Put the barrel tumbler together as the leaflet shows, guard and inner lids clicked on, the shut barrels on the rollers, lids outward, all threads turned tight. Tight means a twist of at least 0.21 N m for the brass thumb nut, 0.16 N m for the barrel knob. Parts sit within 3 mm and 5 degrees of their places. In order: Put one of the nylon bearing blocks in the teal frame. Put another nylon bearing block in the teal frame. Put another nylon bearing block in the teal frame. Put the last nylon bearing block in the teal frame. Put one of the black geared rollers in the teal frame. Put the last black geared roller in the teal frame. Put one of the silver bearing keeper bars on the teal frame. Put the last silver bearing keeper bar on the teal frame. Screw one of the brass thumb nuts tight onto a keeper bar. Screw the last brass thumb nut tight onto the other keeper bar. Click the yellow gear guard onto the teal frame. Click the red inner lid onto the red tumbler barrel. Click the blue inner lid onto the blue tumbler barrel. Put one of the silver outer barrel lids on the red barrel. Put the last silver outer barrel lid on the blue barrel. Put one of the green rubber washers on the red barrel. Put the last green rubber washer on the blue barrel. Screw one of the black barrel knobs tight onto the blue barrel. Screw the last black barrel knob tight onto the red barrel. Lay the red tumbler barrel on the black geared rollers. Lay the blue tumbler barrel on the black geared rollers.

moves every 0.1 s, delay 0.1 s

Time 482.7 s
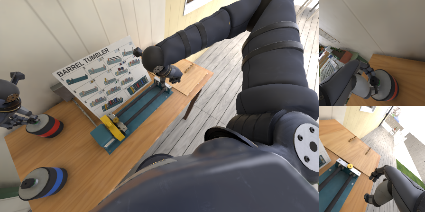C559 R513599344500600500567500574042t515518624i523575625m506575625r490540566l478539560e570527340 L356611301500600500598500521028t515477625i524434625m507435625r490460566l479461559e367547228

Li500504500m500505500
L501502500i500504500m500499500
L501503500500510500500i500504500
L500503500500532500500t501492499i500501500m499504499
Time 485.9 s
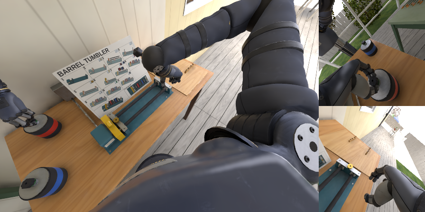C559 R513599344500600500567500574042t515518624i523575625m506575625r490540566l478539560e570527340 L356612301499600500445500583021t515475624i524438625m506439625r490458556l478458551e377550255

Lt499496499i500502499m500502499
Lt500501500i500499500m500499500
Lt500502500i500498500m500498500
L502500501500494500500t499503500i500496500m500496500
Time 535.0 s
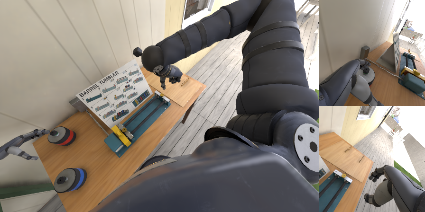C559 R513599344500600500567500574042t515518624i523575625m506575625r490540566l478539560e570526340 L352643281578560514518501402096t515518619i521388620m504387622r488387618l472390598e371577210

L491523495506472486500e518532476
L490524495507471487500e523536476
L487525497508471487500e527539485
L481526501509472488500e527540501
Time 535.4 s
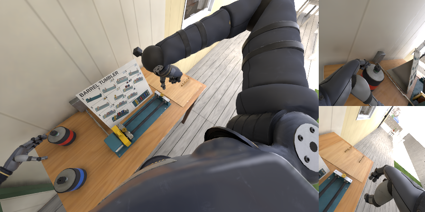C559 R513599344500600500567500574042t515518624i523575625m506575625r490540566l478539560e570527340 L347652281575540553558501418096t515518619i521388620m504387622r488387618l472390598e378591200

L481523505509477491500e523534514
L487515506505486495500e513521516
L493507506502495499500
L498502504501499500500
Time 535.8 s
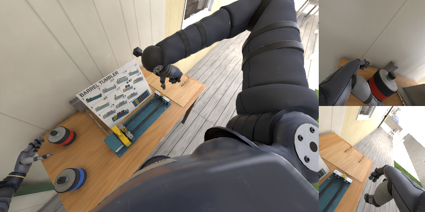C559 R513599344500600500567500574042t515518624i523575625m506575625r490540566l478539560e570526340 L340660283560526576578500438096t515518619i521388620m504387622r488387618l472390598e388604203

hold
L501500501500500500500
R501500500
R501500500
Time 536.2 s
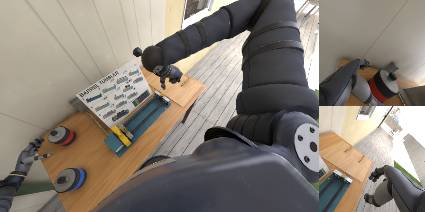C559 R513599344500600500567500574042t515518624i523575625m506575625r490540566l478539560e570526340 L339660284560526576579500438096t515518619i521388620m504387622r488387618l472390598e388605206

hold
L503501504
L508503511e507508500
L513506517e511511502
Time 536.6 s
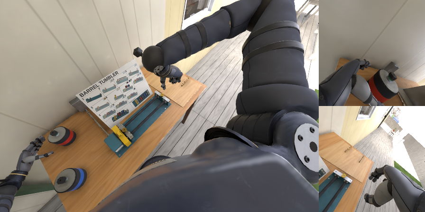C559 R513599344500600500567500574042t515518624i523575625m506575625r490540566l478539560e570527340 L340660285560526576578500438096t515518619i521388620m504387622r488387618l472390598e388605206

L515507519e511511504
L514506520e510510505
L515506520e511511505
L514506518e511510506
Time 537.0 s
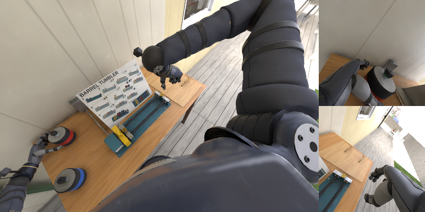C559 R513599344500600500567500574042t515518624i523575625m506575625r490540566l478539560e570526340 L346663293560526576579500438096t515518619i521388620m504387622r488387618l472390598e392610208

L512506515e510509507
L509504512e508507506
L505502506e506505503
Le503503501
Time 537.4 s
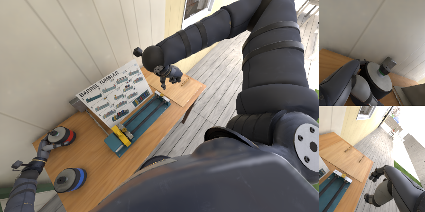C559 R513599344500600500567500574042t515518624i523575625m506575625r490540566l478539560e570526340 L351665300560526576579500438096t515518619i521388620m504387622r488387618l472390598e397614211

L500500500
hold
hold
Lt500497502i500504502m500504502r500502502l500504503
R500500500 Lt500496503i500505503m500506503r500504503l500505504
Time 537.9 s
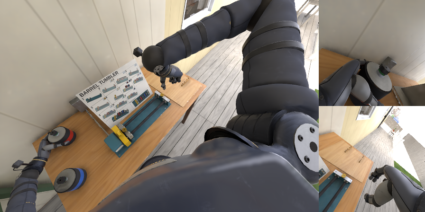C559 R513598344500600500567500574042t515518624i523575625m506575625r490540566l478539560e570526340 L351665300560526576579500438096t515518620i521388621m504387622r488387618l472390598e397614211

Lt500495503i500505503m500506503r500504503l500505504
Lt501498501i500506503m500505502r500506502l500504503
Lt501499500i500502501m500505501r500506501l500504503
Lm500505500r500506500
